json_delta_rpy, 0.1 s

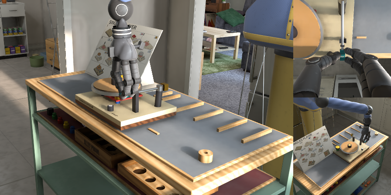R 864 -102 132, -4 2 -100, 8 100 2, 9, tips 0 -15 176, 15 16 178, -15 18 178. Base. Camera 1500 799 500, -59 -73 -33, -78 62 3

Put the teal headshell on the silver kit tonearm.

{"arm": {"position": {"x": -3.3, "y": 0.0, "z": 0.1}, "grip": 0.00}}
